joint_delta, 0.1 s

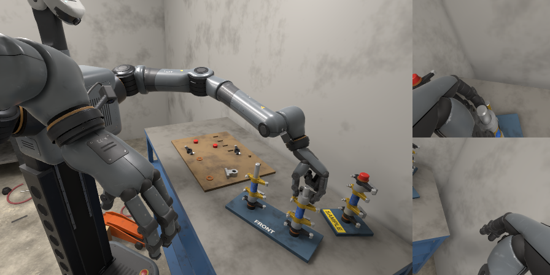R joints 58 88 -32 105 -98 79 -146, 548 -258 331, 0 0 -100, 100 0 0, 96, tips 17 -13 122, 29 106 123, 6 107 125, -18 107 121. L joints 86 43 -88 59 93 -44 45, 788 148 161, -8 -31 -95, -99 -5 10, 16, tips 17 -24 124, 25 -69 125, 6 -45 64, -14 -43 57. Torso joints 688. Base. Camera 743 -440 586, -38 81 -44, 90 44 3

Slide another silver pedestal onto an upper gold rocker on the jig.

R498504502501503499498500 L502500500502499498502506t500505500i501495500m500500502r500501501 B500500500
